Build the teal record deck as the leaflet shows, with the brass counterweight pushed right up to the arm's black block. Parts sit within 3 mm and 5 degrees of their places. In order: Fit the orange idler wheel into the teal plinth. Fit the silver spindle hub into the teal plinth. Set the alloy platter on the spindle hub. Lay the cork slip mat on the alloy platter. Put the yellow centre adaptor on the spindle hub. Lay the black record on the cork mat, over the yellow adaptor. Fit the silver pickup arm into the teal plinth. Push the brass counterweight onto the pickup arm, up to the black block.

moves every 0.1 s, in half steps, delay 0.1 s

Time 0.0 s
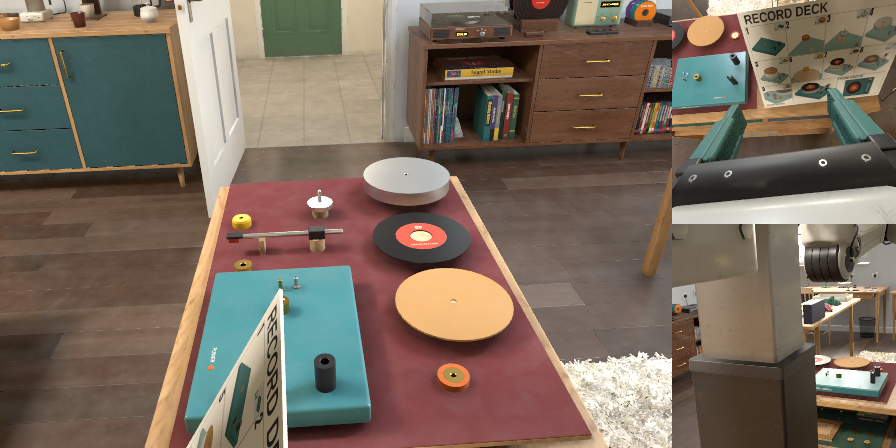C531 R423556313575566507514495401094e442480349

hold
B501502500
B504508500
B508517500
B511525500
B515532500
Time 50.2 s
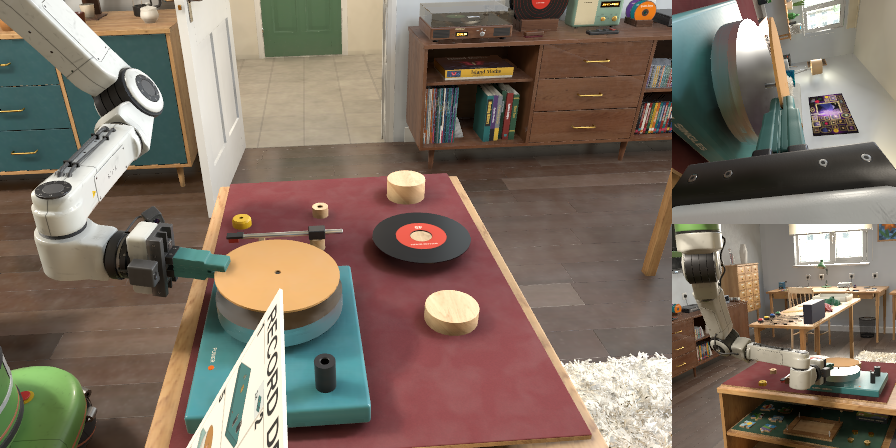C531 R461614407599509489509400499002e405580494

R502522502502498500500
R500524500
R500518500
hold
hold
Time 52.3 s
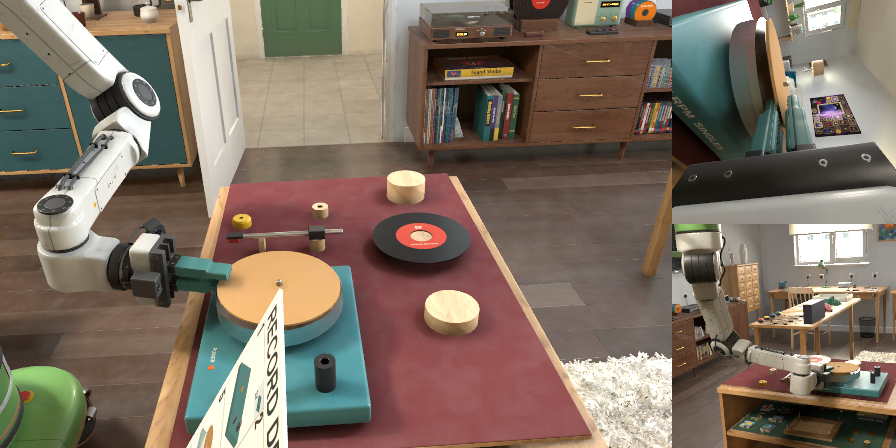C531 R460619407599509490509400499011e403582493

R462480508500500500540
R473468521508498506540
R484460541519496513540
R493480568531494525540
R498506592542492534532
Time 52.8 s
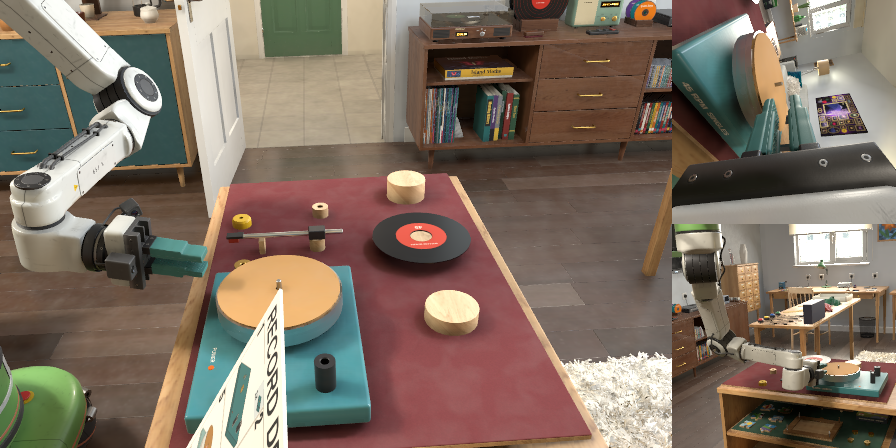C531 R452613412599514491513401493020e404580499

R501522610550492540500
R502526618554492543500
R500528622554494545500
R498526622550498550500
R498524622549500552500
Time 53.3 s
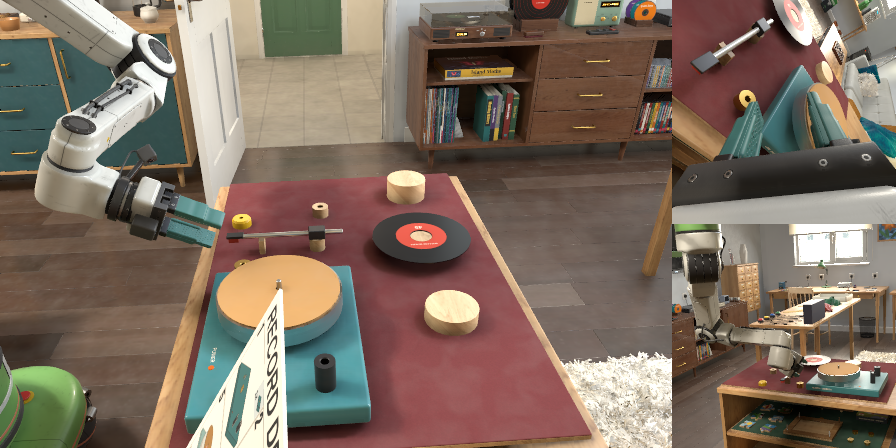C531 R452617440588547511546424455052e408568516

R498524620547502554500
R497524616543504554500
R497520610539506552500
R496516594532506547500
R496514578526504537500
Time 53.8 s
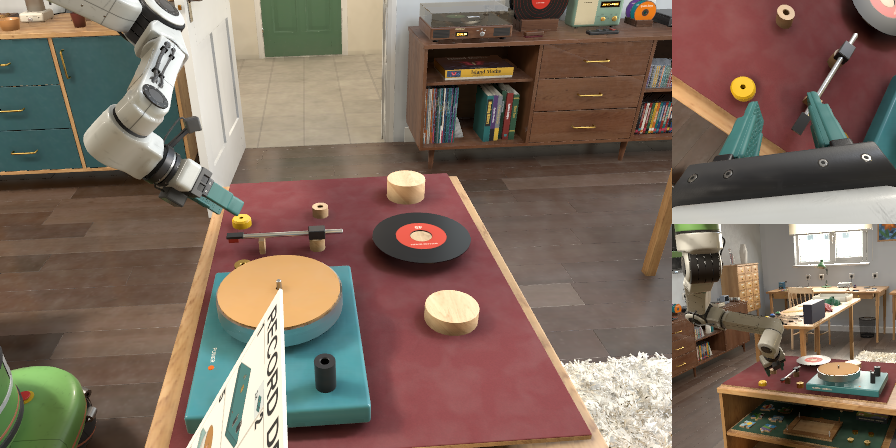C531 R451623470560573533568475432052e411551530

R501518556517502525500
R504520536511502516500
R503514516
hold
hold
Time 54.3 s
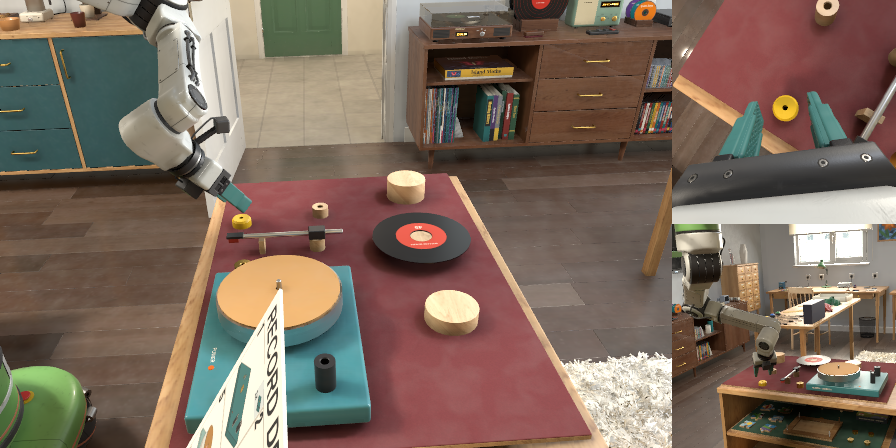C531 R451628484545579542569500428052e413545533

hold
R502516504
R506532508
R508540510
R508538510500500500460
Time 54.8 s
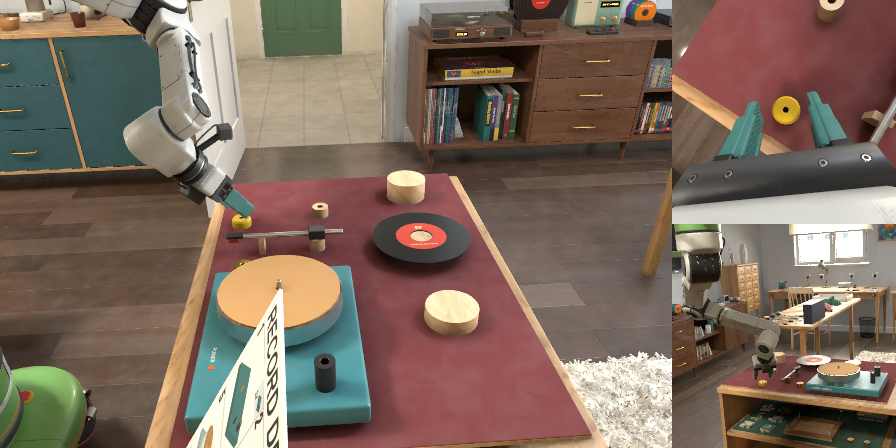C531 R452632485545579543569500428052e412546533

R506532508500500500460
R504524506500500500460
R504512502
R502504500
R500500500500500500460
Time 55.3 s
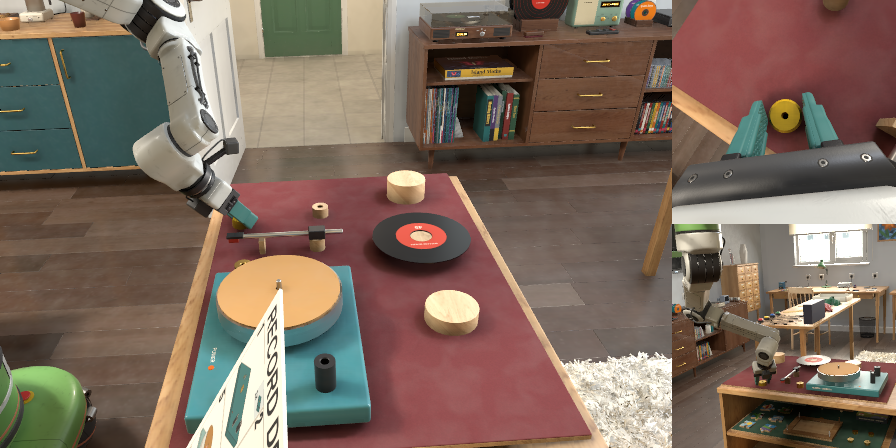C531 R453639486545579543569500428038e411549532

R500500500500500500490
R500500500500500500490
R500500500500500500490
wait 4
R500474498
R504450490500504502500
R514442461498518502500
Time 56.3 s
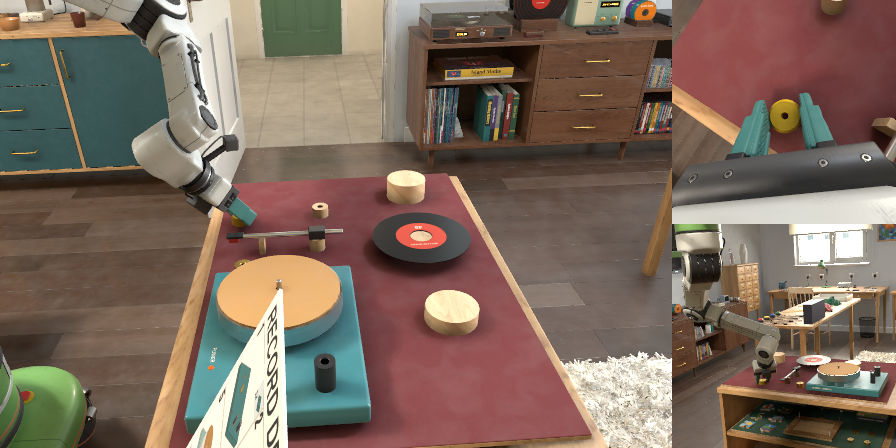C531 R453634486545579542569500427036e412547533

R527450431498530504500
R534460404498540506500
R537468392496546506500
R539474388496548506500
R541474386496550504500
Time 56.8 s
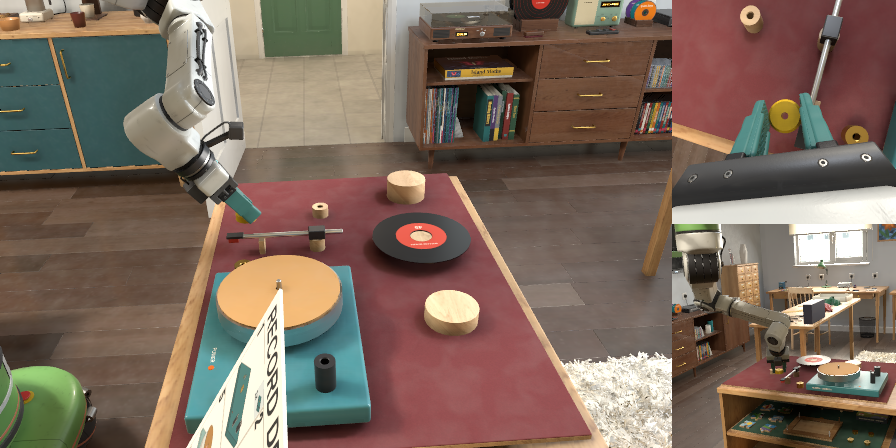C531 R461624465552582525543501410036e422541526

R539474386496550502500e544476450
R539474388498548500500e540478450
R537474386498548498500
R539472386498548496500
R537472386498550494500
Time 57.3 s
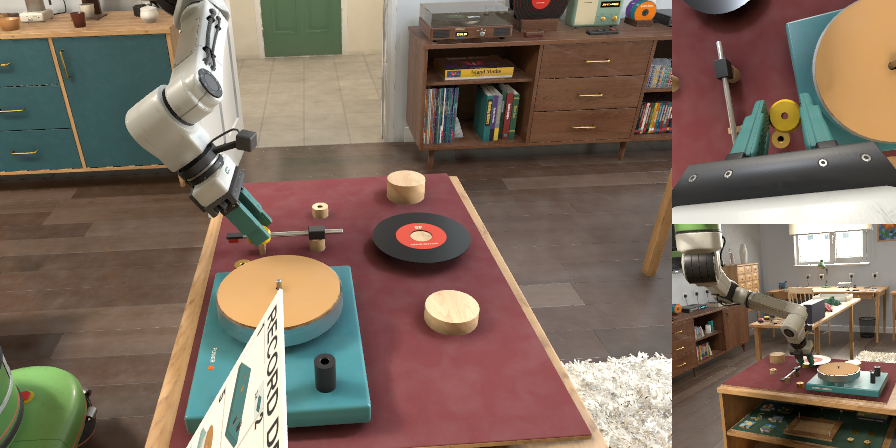C531 R471618434557582499499500400036e434534512

R537472388498548494500
R535474394498546494500
R532478406498540494500
R521496435498530494500
R510514461500518496500
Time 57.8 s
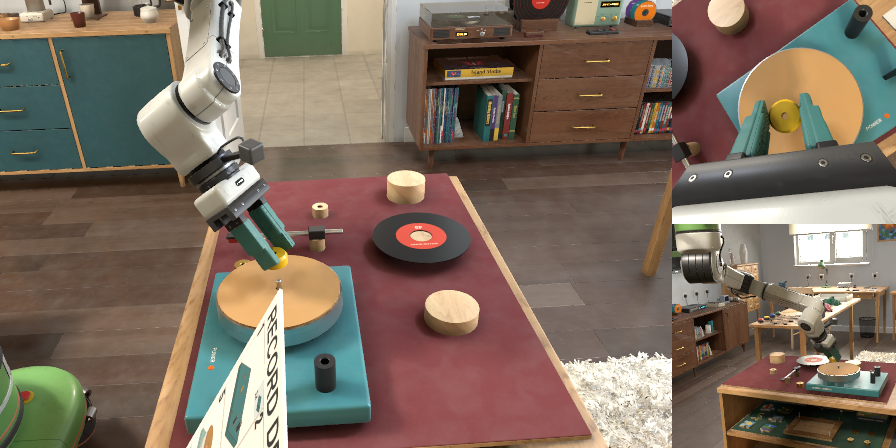C531 R480612407556579476461500408036e442527497

R503514486
hold
R500500502
hold
hold
R500508502
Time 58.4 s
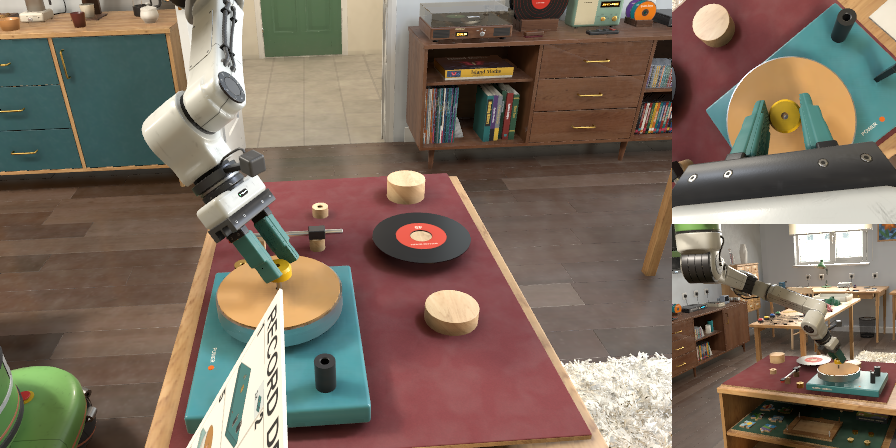C531 R481614404555579473456500410036e443528493

R500518502
R500520500498500500500
R500516500
R498516500
R500518500
